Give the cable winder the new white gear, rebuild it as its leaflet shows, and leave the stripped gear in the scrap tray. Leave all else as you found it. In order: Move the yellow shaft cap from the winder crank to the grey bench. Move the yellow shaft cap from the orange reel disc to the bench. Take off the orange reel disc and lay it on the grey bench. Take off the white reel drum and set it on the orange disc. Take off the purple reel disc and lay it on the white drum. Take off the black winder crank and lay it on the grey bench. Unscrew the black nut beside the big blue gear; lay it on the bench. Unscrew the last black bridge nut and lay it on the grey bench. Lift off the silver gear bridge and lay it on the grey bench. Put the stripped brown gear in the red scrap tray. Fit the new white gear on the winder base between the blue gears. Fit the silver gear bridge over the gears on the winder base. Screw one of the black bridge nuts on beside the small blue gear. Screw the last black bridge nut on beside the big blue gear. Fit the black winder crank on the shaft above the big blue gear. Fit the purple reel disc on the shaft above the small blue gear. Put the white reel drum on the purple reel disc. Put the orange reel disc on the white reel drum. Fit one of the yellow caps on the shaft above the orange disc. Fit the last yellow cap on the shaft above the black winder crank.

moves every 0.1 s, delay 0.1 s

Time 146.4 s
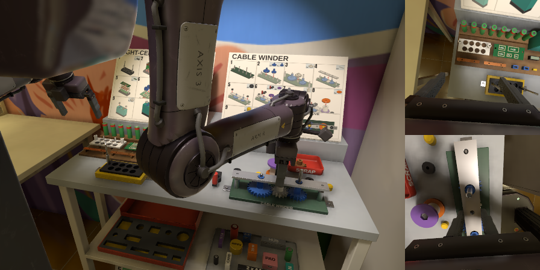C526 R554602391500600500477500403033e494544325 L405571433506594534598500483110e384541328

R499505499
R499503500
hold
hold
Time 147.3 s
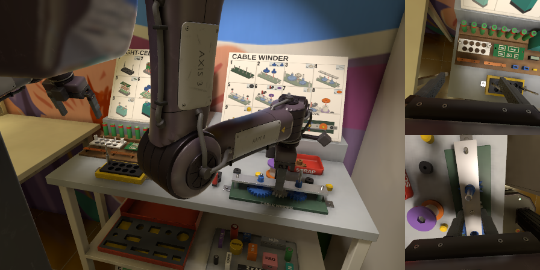C526 R554604391500600501477501403033e494544324 L405571433506594534598500483110e384541328

hold
R500499499
R500497499
R500494499
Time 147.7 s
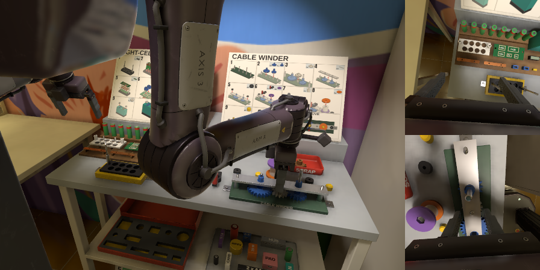C526 R554605391500600500477500403046e494544324 L405571433506594534598500483110e384541328

R499486499
R499475500
R505467503
R514465507500501500500
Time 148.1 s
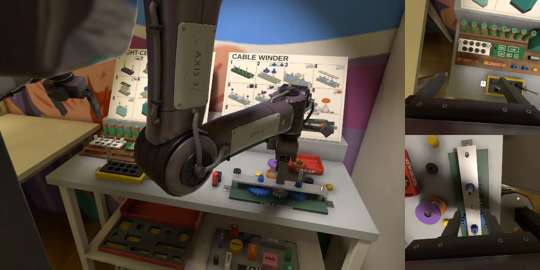C526 R555596391500600501477501403046e492544325 L405571433506594534598500483110e384541328

R527473515500502500500
R541487524500503500500
R548502528499503500500
R547515527500503500500
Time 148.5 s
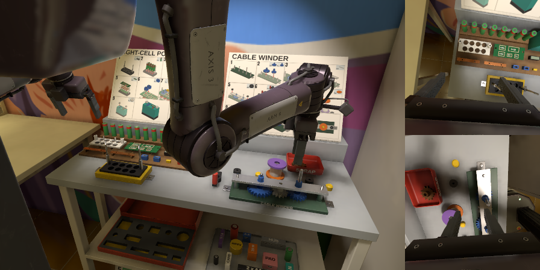C526 R569588399500600500474500403046e501544337 L405571433506594534598500483110e384541328

R536524520500503500500
R521530511
R509530505501501499500
R501524501
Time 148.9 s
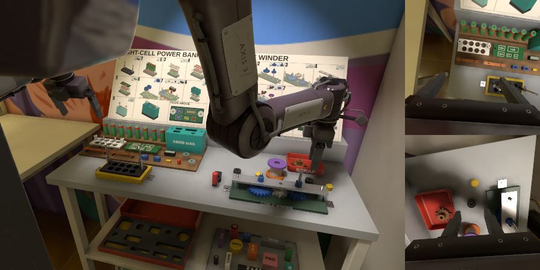C526 R583599406499600499471499404046e517541345 L406571433506594534598500483110e384541328

R498516499
R499509499
hold
hold
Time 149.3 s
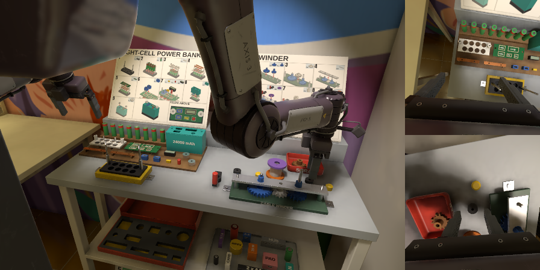C526 R583606407500600500471500404046e519540345 L406571433506594534598500483110e384541328

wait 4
R498499499
hold
hold
hold
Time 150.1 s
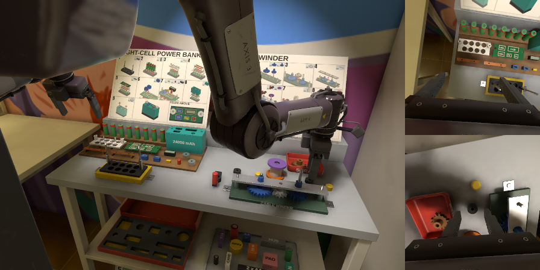C526 R583606407500600500471500404046e519540344 L406571433506594534598500483110e384541328

R499505499500500499490
R499512499
R499516499
R499516500
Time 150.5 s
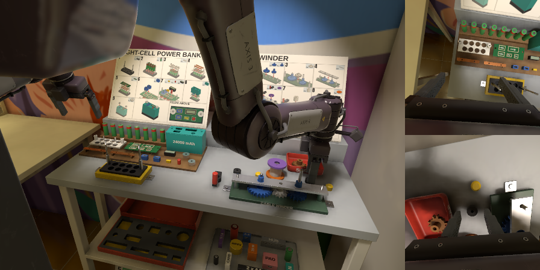C526 R583610407501600500471500404041e519540344 L406571433506594534598500483110e384541328

R499511499
R500505499
hold
hold
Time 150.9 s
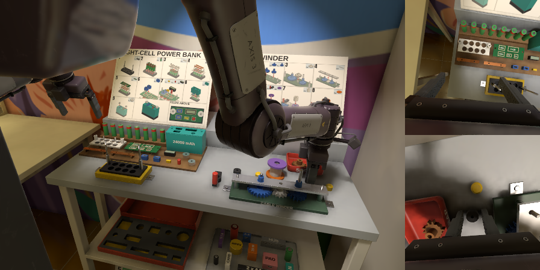C526 R583614407500600500471500404036e521540344 L406571433506594534598500483110e384541328

hold
R498499499500500500464
hold
hold
hold
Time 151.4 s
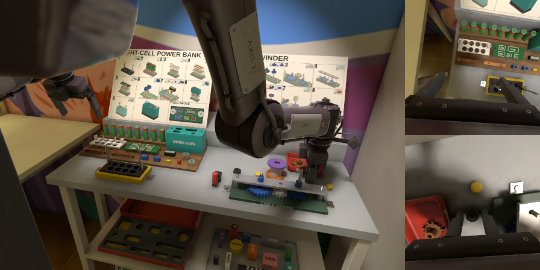C526 R583614407500600500471500404031e521540344 L406571433506594534598500483110e384541328

hold
hold
R499497499
R499495499
R499488499500499500500
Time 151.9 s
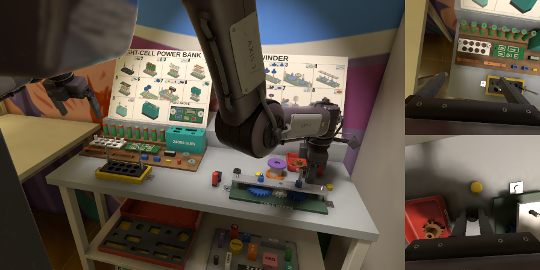C526 R583614407501600500471500404022e521540344 L406571433506594534598500483110e384541328

R499478498
R499470493500492500500
R498466484500480501500
R498472473500469501500
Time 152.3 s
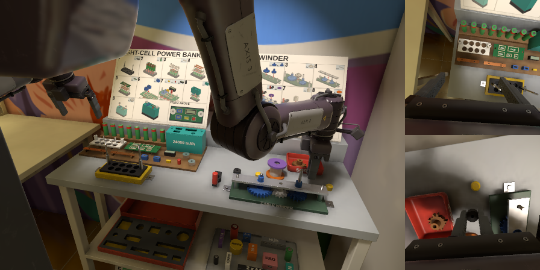C526 R583605405501600500476500403022e518541343 L406571433506594534598500483110e384541328

R497485463500458500500
R497494461499455500500
R498498467499461500500e488503492
R499500476500472500500
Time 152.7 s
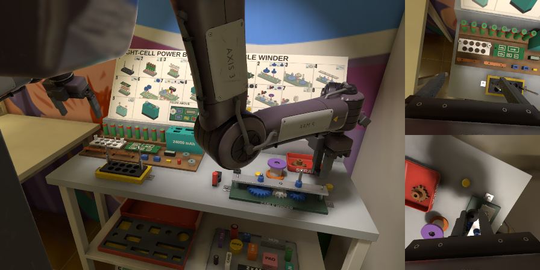C526 R582597391500600500534500406022e512543340 L406571433506594534598500483110e384541328

R498500487500484500500
R499499494500493500500
hold
R499499499
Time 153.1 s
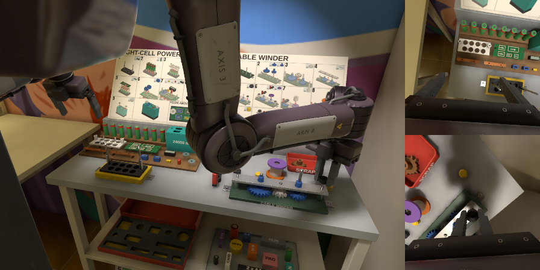C526 R581598384500600500559500419022e509543338 L406571433506594534598500483110e384541328

hold
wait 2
R498500499
R498502499
R499504499
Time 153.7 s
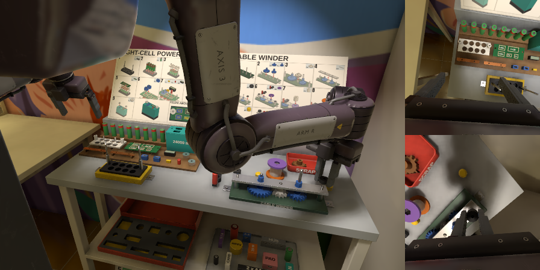C526 R581598384500600500559500419022e508543338 L406571433506594534598500483110e384541328

R500507499
R500509499
R499506499
R499503499
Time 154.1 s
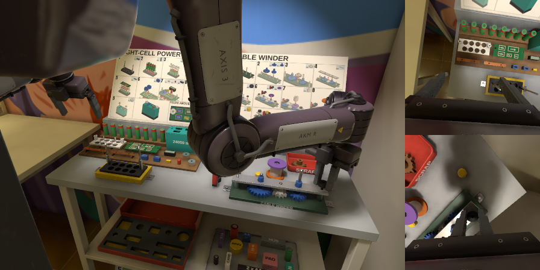C526 R581601384500600500559500419022e510543336 L406571433506594534598500483110e384541328

hold
hold
hold
R499500499500512500500
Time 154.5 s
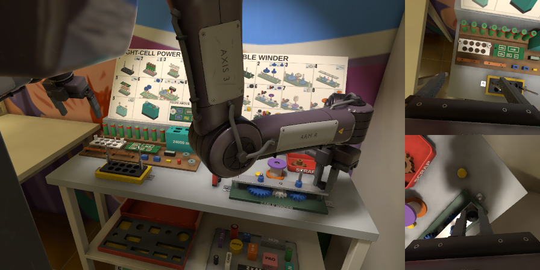C526 R581602384500600500559500419022e510543336 L405571433506594534598500483110e384541328

R498500499500527500500
R498500499500541500500
R499500499500552500500
R499500500500558500500
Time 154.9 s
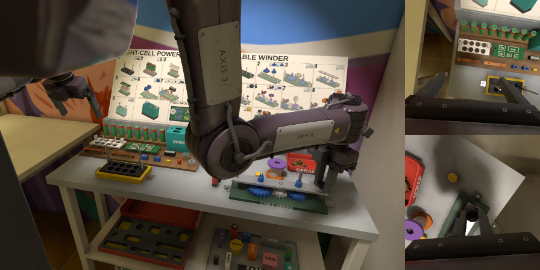C526 R581602384500600500525500403022e508544335 L406571433506594534598500483110e384541328

R499500500500559500500
R499500500500558500500
R499500500501558500500
R499500500501558500500
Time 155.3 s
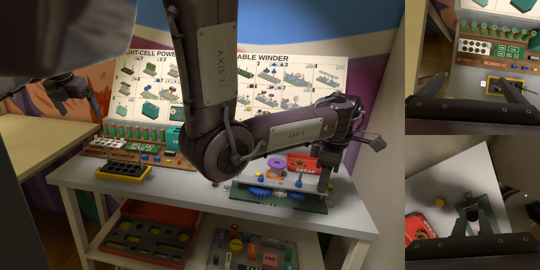C526 R581602385500600500440500420022e507544334 L405571433506594534598500483110e384541328

R499500500501558500500
R499500500501558500500
R499500500500558500500
R499500500500558500500
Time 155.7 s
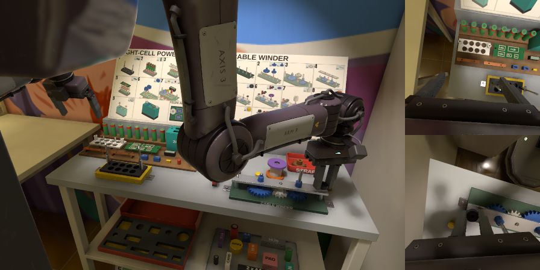C526 R581602385500600500400500497022e506544334 L406571433506594534598500483110e384541328

R499500499501558500500
R499500499501558500500
R499500499500558500500
R499500499501558500500e509498512
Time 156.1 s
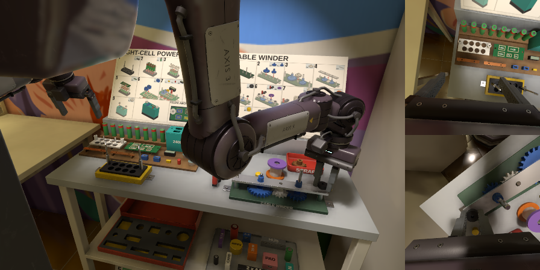C526 R581602385500600500435500576022e508544335 L406571433506594534598500483110e384541328

R499500499501558500500
R499500499501558500500
R499500499501558500500
R499500499501558500500e504497511
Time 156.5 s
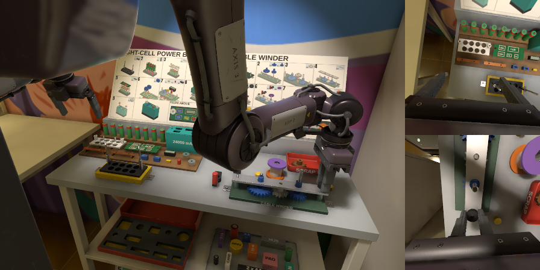C526 R581602384500600500519500598022e512543340 L406571433506594534598500483110e384541328

R499500499501558500500e499498504
R499500499501558500500e498499502
R499500499500558500500e499500501
R499500499500558500500e499500500
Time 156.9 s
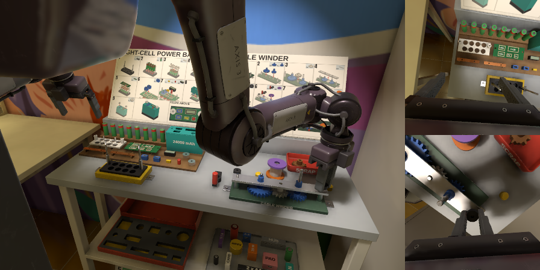C526 R581602384500600500589500546022e513542342 L405571433506594534598500483110e384541328

R499500499500558500500e499500501
R498500499500558500500e499500501
R498500499500556500500e499500502
R498499499500546500500e500500501
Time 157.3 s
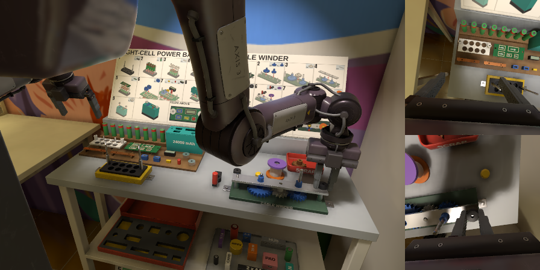C526 R581602384500600500592500460022e513542341 L406571433506594534598500483110e384541328

R499499499500532500500
R499499499500517500500e500500502
hold
hold
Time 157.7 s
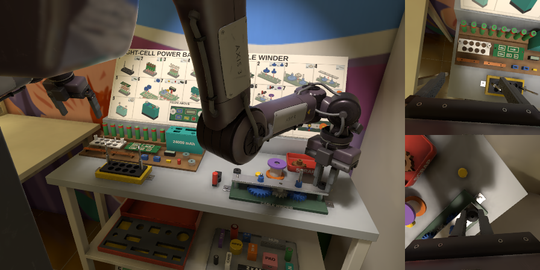C526 R581602384500600500560500420022e513542342 L406571433506594534598500483110e384541328

hold
R499499499500500500510
hold
hold
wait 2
